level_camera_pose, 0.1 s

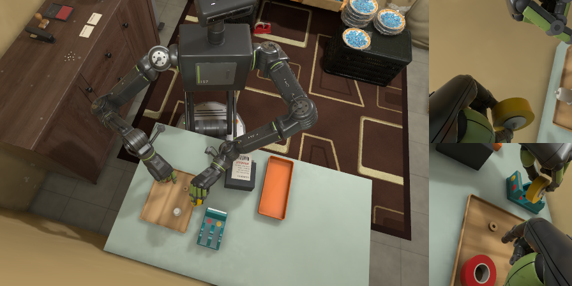R -167 1005 268, -7 99 -8, 78 0 -63, 59, tips 15 -4 125, 15 97 126, 6 44 74, -10 40 66, -21 39 59. L -28 944 149, -12 57 -81, 78 56 27, 6, tips 15 -32 124, 16 -60 125, 7 -45 63, -10 -42 56, -22 -41 51. Base. Camera 1065, 3 93 38, 100 -4 0
R458751317493599492578500437059t500500500i500500500m500500500r500500500l500500500 L493736287488557419578556527006t500500500i500500500m500500500r500500500l500500500 B500500500

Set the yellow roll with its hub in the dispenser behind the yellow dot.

R457751319490599488577500437059m500500499l501500500 L497734282486558420586547519000t502480493i503518493m500500501
